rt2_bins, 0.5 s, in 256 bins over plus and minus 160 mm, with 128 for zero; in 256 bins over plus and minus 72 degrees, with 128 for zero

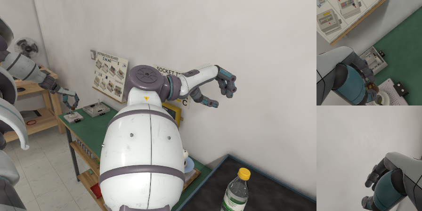R 649 -429 563, 71 -26 -65, 61 -23 76, 25, tips 22 35 153, 30 80 155, 6 81 155. L 458 683 121, 6 6 -100, -100 -4 -6, 17, tips 22 -39 153, 34 -76 155, 8 -76 154. Base. Camera 190 -689 772, 57 69 -45, 78 -62 4

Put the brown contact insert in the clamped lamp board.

0 128 128 128 128 128 128 201 128 128 128 128 128 128 128 128 128 126 137 111 122 133 131 251 128 128 128 128 128 128 128 128 128 128 128 128
